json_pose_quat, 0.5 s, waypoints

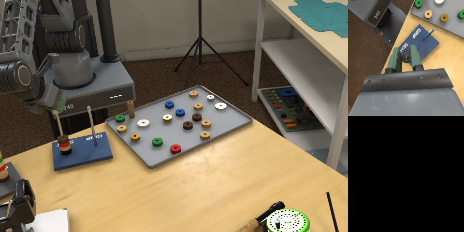R 409 -89 181, -48 44 -76, 68 73 0, 24. Base. Camera 1396 -92 729, -79 28 -55, 36 93 -4
{"arm": {"position": [0.409, -0.089, 0.181], "rotation": [0.322, -0.342, -0.874, -0.126], "gripper": 0.024}, "base": [0.000, 0.000, 0.000]}

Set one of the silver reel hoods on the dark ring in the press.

{"arm": {"position": [0.409, -0.089, 0.100], "rotation": [0.320, -0.342, -0.875, -0.127], "gripper": 0.018}}
